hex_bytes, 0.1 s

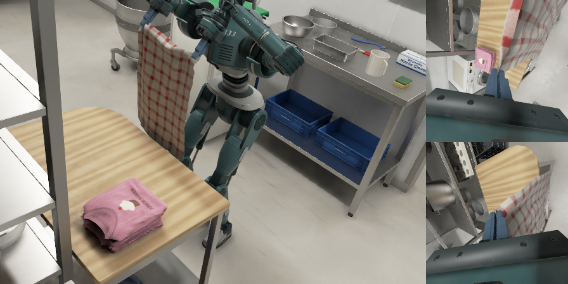R -177 646 1636, -49 77 -40, 56 63 53, 2. L 33 653 1417, -45 79 -42, 57 62 54, 3. Base. Camera 1892, 8 58 81, 99 -14 0

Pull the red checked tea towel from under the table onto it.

7F772D7CF88F7FE809FFF7DB7207D988A7FD803FFF800800800
